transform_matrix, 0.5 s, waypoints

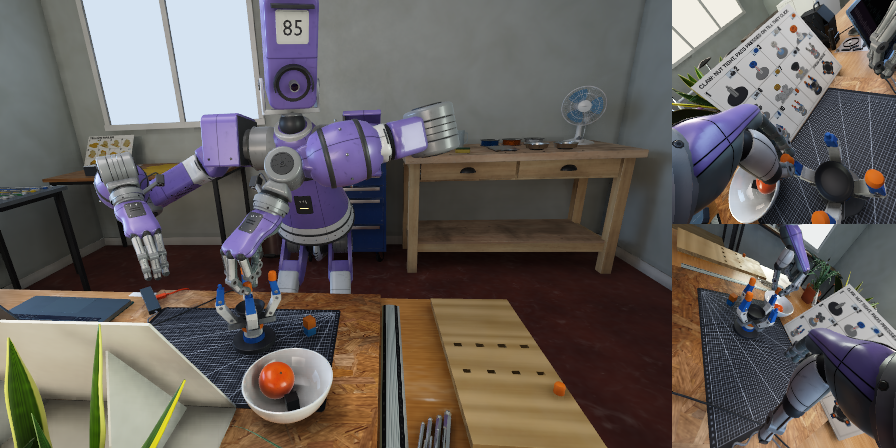R 416 -258 171, 0 -1 -100, 70 71 -1, 96, tips 15 -12 123, 21 106 124, 4 106 125, -13 107 122. L 516 -15 175, -6 -4 -100, -87 49 3, 7, tips 14 -34 124, 24 -56 126, 6 -56 125, -10 -42 56. Base. Camera 1081 223 479, -94 -11 -32, -11 99 -4
right matrix: -0.711 0.703 -0.001 0.416 0.703 0.711 -0.007 -0.258 -0.004 -0.006 -1.000 0.171; gripper: 0.096; thumb: 0.015 -0.012 0.123; index: 0.021 0.106 0.124; middle: 0.004 0.106 0.125; ring: -0.013 0.107 0.122
left matrix: -0.490 -0.870 -0.058 0.516 -0.869 0.493 -0.041 -0.015 0.064 0.030 -0.997 0.175; gripper: 0.007; thumb: 0.014 -0.034 0.124; index: 0.024 -0.056 0.126; middle: 0.006 -0.056 0.125; ring: -0.010 -0.042 0.056
base: 0.000 0.000 0.000

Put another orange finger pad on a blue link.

left matrix: -0.490 -0.870 -0.058 0.514 -0.867 0.493 -0.072 -0.016 0.092 0.015 -0.996 0.166; gripper: 0.000; thumb: 0.017 -0.045 0.121; index: 0.022 -0.047 0.123; middle: 0.006 -0.052 0.123; ring: -0.010 -0.042 0.057
